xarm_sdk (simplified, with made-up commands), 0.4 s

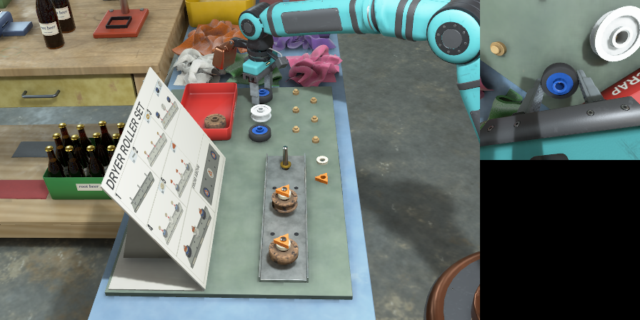R 799 -360 29, 0 0 -100, 34 94 0, 57. Camera 453 1031 882, 23 -76 -60, -97 -24 -7
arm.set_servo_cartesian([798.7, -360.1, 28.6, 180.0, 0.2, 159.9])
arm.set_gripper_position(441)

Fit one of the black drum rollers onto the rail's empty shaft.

arm.set_servo_cartesian([795.5, -351.7, 84.1, 179.9, 0.1, 159.9])
arm.set_gripper_position(365)
